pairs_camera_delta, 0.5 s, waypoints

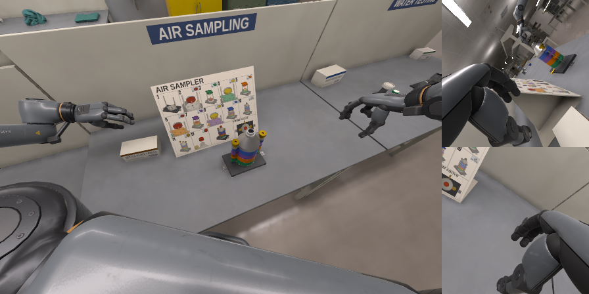R 435 -75 480, 0 58 82, -17 -81 57, 65, tips 17 6 123, 27 88 125, 6 88 125, -13 41 67. L -366 -89 560, 51 18 84, -84 30 45, 52, tips 17 -13 123, 27 -81 124, 6 -81 125, -13 -40 66. Base. Camera 585, 0 -58 -81

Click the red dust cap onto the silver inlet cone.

R: position x=+1 y=+0 z=+0 rotation rx=+0.0 ry=-0.1 rz=+0.0 grip=+1 thumb thumb_x=+0 thumb_y=+0 thumb_z=+0 index index_x=+0 index_y=+0 index_z=+0 middle middle_x=+0 middle_y=+0 middle_z=+0 ring ring_x=+0 ring_y=+0 ring_z=-1 | L: position x=+58 y=-77 z=+154 rotation rx=-12.2 ry=-31.4 rz=-2.0 grip=+1 thumb thumb_x=+1 thumb_y=+1 thumb_z=+0 index index_x=+0 index_y=-1 index_z=+1 middle middle_x=+0 middle_y=+1 middle_z=+0 ring ring_x=+0 ring_y=+0 ring_z=+0
